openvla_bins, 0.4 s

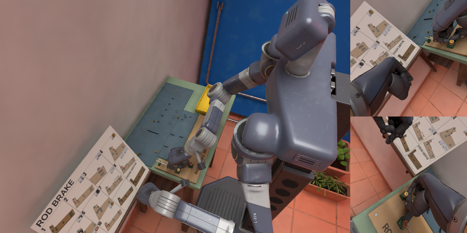R 10 237 1082, 1 65 76, -100 6 -4, 0, tips 16 39 105, 20 52 107, 7 44 71, -10 41 63, -22 40 58. L -86 333 950, 1 65 76, 66 57 -49, 0, tips 21 -44 80, 18 -47 124, 6 -44 74, -10 -40 66, -22 -39 60. Base. Camera 1005, 0 -65 -76

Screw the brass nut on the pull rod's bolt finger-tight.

128 128 128 128 128 128 11 123 125 128 132 132 128 128 128 128 128 128 128 128 128 128 128 128 128 128 128 128 0 128 128 128 128 128 128 128 128 128 128 128 128 128 128 128 128 128 128
